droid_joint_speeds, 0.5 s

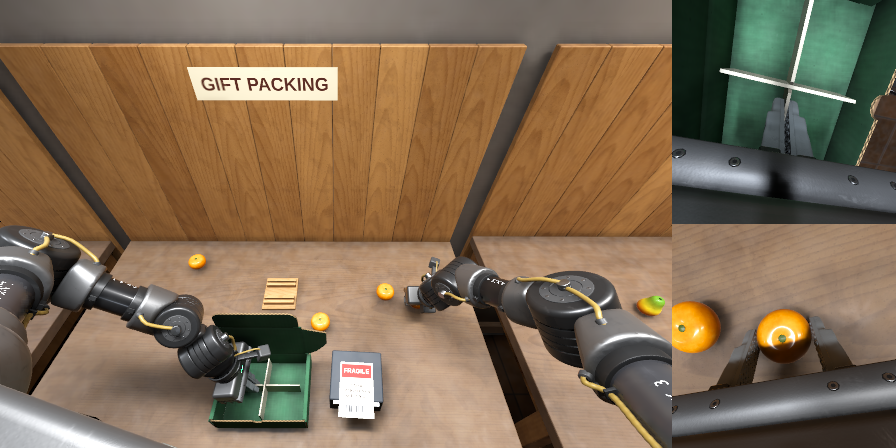R joints 66 2 -125 46 -29 -11 -53, 652 -91 23, 41 11 -91, 26 -97 0, 54. L joints 57 52 -118 114 -28 -31 -124, 305 270 41, 6 -24 -97, -97 -25 0, 2. Torso joints 941. Base. Head 15 45. Camera 129 21 819, 68 18 -71, 26 -97 0

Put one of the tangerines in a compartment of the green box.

[0.00, 0.00, 0.00, -0.01, 0.00, 0.00, 0.00, 0.56, 0.02, 0.01, 0.00, 0.04, -0.03, -0.01, 0.03, 0.82, 0.000, 0.000, 0.000, 0.000, 0.00, 0.00]
